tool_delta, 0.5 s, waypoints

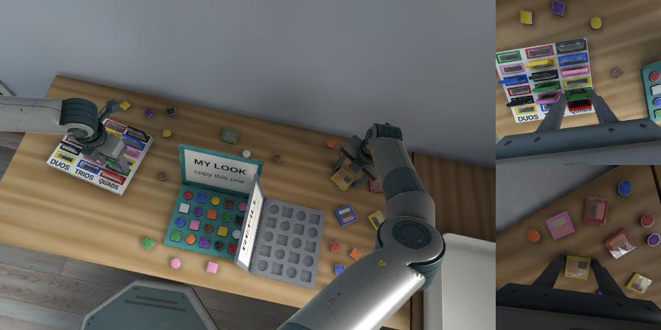R 388 964 364, 0 100 0, 69 0 -73, 70. L -319 913 361, 0 100 -1, 93 -1 -37, 57. Camera 978, 7 93 37, 100 -7 0

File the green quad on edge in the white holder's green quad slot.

R500500502499500500476 L500500504500500500510
